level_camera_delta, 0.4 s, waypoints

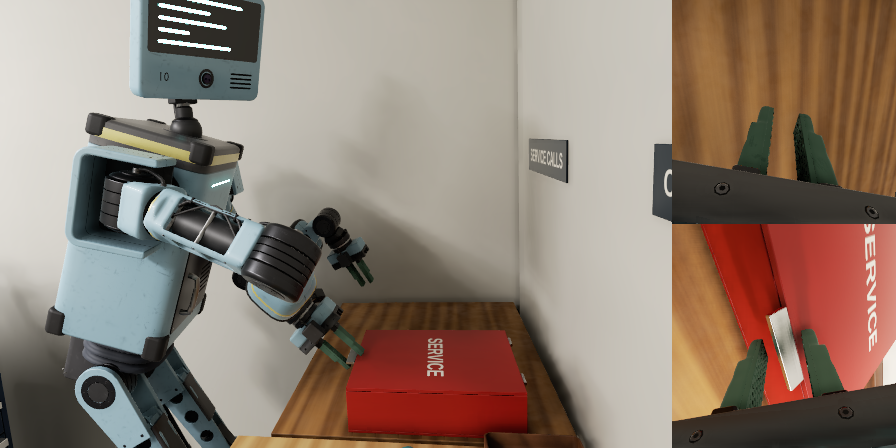R 5 440 1026, 71 69 -12, 68 -72 -13, 32. L 62 408 1496, 49 87 6, 80 -43 -41, 20. Base. Camera 1285, -1 16 99, 100 6 0

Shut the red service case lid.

R500509499502499508496 L501500500 B500500500
